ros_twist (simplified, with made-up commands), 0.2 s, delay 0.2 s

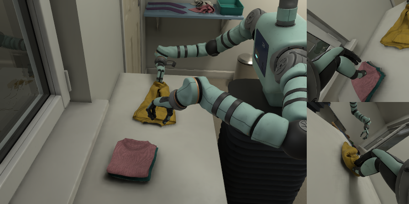R 517 -180 824, 11 56 -82, -3 83 56, 0, tips 13 37 103, 19 48 105, 3 45 104. L 486 303 978, 13 -6 -99, -90 41 -14, 28, tips 12 -19 104, 17 -60 105, 3 -60 105. Base. Camera 451 1002 1542, 7 -81 -58, -100 -9 1

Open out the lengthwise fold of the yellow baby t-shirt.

right_twist: {linear: {x: 0.001, y: 0.002, z: -0.004}, angular: {x: 0.00, y: 0.00, z: 0.00}}
right_gripper: {position: 0.015}
right_thumb: {thumb_x: 0.000, thumb_y: -0.007, thumb_z: 0.000}
right_index: {index_x: 0.000, index_y: 0.006, index_z: -0.002}
right_middle: {middle_x: 0.000, middle_y: 0.005, middle_z: -0.001}
left_twist: {linear: {x: 0.000, y: 0.000, z: 0.000}, angular: {x: 0.00, y: 0.00, z: 0.00}}
left_gripper: {position: 0.028}
left_thumb: {thumb_x: 0.000, thumb_y: 0.000, thumb_z: 0.000}
left_index: {index_x: 0.000, index_y: 0.000, index_z: 0.000}
left_middle: {middle_x: 0.000, middle_y: 0.000, middle_z: 0.000}
cmd_vel: {linear: {x: 0.000, y: 0.000}, angular: {z: 0.00}}
